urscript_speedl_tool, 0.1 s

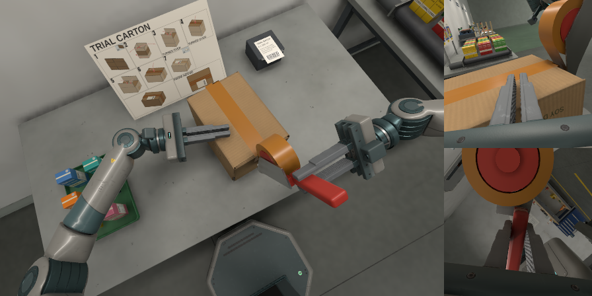R 150 459 70, -87 7 -49, 44 58 -69, 22. L -13 575 229, 98 12 18, 18 1 -98, 8. Base. Camera 807, -4 95 30, 100 4 0

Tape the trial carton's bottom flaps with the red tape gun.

speedl(in_tool([-0.002, 0.082, -0.191, -0.35, 0.18, -0.26]), a=5) # right
rq_move(254) # right
speedl(in_tool([0.029, 0.045, -0.183, 0.00, 0.00, 0.00]), a=5) # left
rq_move(161) # left
set_base([0.000, 0.000, 0.00])
